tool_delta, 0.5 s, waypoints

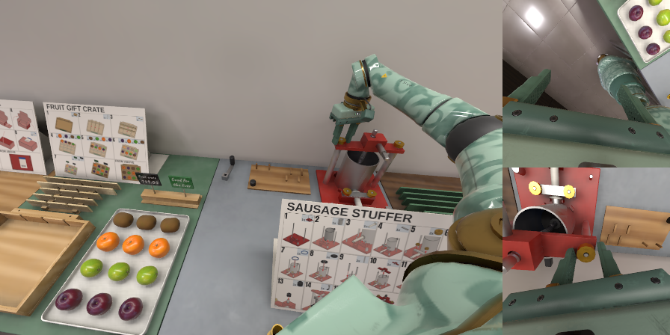R 301 397 550, 0 100 -2, -98 -1 -21, 36. L -511 284 -79, 0 100 1, 87 0 49, 110. Base. Camera 626, 0 69 72, 100 0 0

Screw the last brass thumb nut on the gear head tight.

R500500501500501364500 L500500500501499500500 B500500500
